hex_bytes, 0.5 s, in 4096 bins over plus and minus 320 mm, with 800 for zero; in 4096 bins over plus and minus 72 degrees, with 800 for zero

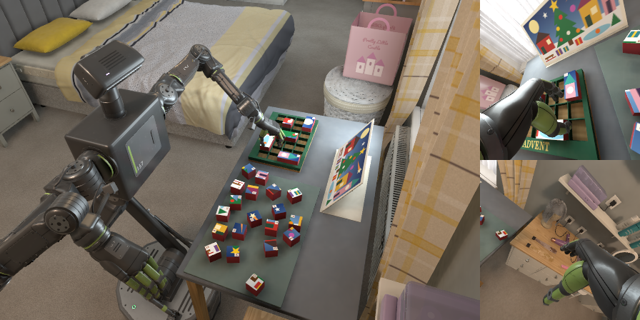R -254 732 417, 0 100 -1, 93 0 -36, 96, tips 15 -12 123, 21 106 124, 4 106 125, -13 107 122, -28 104 102. L 98 1051 1234, 0 100 0, -100 0 0, 55, tips 15 -12 124, 24 -82 125, 6 -81 125, -10 -40 66, -21 -39 59. Base. Camera 1909, -3 68 73, 100 4 0

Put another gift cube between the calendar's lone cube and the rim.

7FE800801800800800000800800800800800800800800800800800800800800800B1D938801802800C206D1800800800800800800800800800800800800800800800800800800
